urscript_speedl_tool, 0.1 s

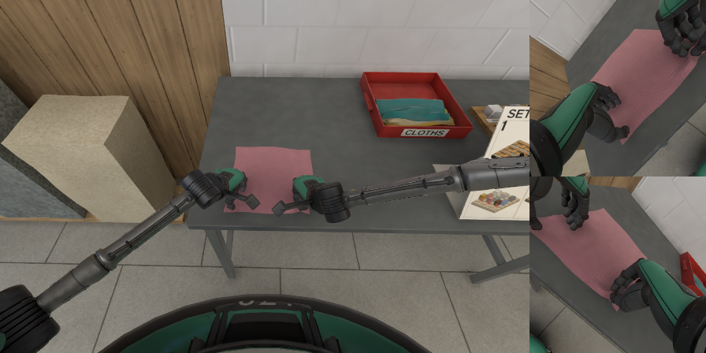R 98 607 338, 0 100 2, -19 -2 98, 3, tips 15 36 124, 21 53 125, 4 55 125, -13 49 122, -28 51 109. L -80 607 358, 0 100 1, -31 1 -95, 47, tips 15 -16 124, 21 -77 125, 4 -78 125, -13 -78 121, -28 -80 109. Base. Head 0 54. Camera 622, 0 82 58, 100 0 0

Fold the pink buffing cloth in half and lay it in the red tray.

speedl(in_tool([0.000, 0.000, 0.000, 0.00, 0.00, 0.00]), a=5) # right
rq_move(246) # right
set_thumb([0.000, 0.000, 0.000]) # right
set_index([0.000, 0.000, 0.000]) # right
set_middle([0.000, 0.000, 0.000]) # right
set_ring([0.000, 0.000, 0.000]) # right
set_little([0.000, 0.000, 0.000]) # right
speedl(in_tool([0.000, 0.000, 0.000, 0.00, 0.00, 0.00]), a=5) # left
rq_move(177) # left
set_thumb([0.000, -0.060, 0.000]) # left
set_index([0.000, 0.050, 0.000]) # left
set_middle([0.000, 0.060, 0.000]) # left
set_ring([0.000, 0.060, 0.000]) # left
set_little([0.000, 0.060, 0.000]) # left
set_base([0.000, 0.000, 0.00])
set_head([0.00, 0.00])
